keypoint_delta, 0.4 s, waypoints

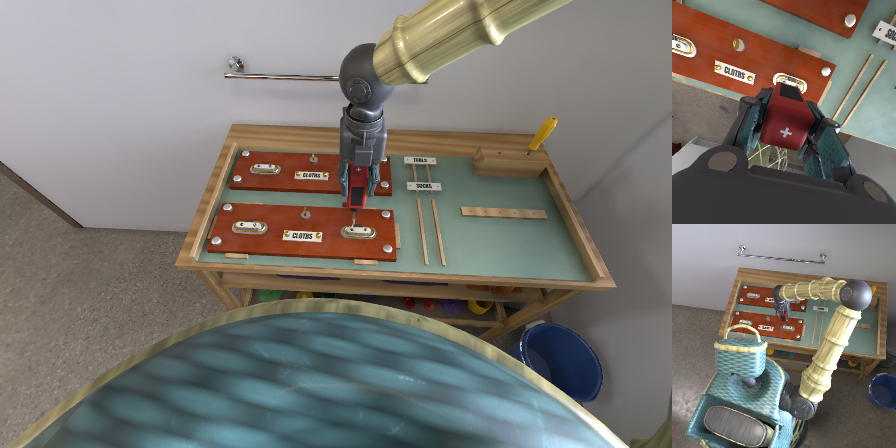R 46 466 430, -1 100 0, 100 1 -2, 42. Base. Camera 699, 0 82 57, 100 0 0

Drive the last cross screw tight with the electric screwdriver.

R500493499509501501489501501 B500500500
